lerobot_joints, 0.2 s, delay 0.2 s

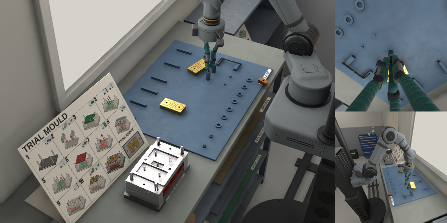R joints 59 -59 27 114 -11 45 -11, 477 -137 82, 0 1 -100, 3 100 1, 9. Torso joints 781. Base. Camera -127 1411 1331, 34 -66 -67, -89 -45 -1
{"j1.pos": 59.3, "j2.pos": -58.8, "j3.pos": 27.3, "j4.pos": 113.9, "j5.pos": -11.2, "j6.pos": 45.0, "j7.pos": -10.9, "grip.pos": 7, "t1.pos": 780.9, "forward.pos": 0.0, "left.pos": 0.0, "turn_left.pos": 0.0}

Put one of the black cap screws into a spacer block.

{"j1.pos": 59.2, "j2.pos": -58.6, "j3.pos": 26.7, "j4.pos": 113.8, "j5.pos": -11.5, "j6.pos": 45.9, "j7.pos": -11.2, "grip.pos": 0, "t1.pos": 781.0, "forward.pos": 0.0, "left.pos": 0.0, "turn_left.pos": 0.0}
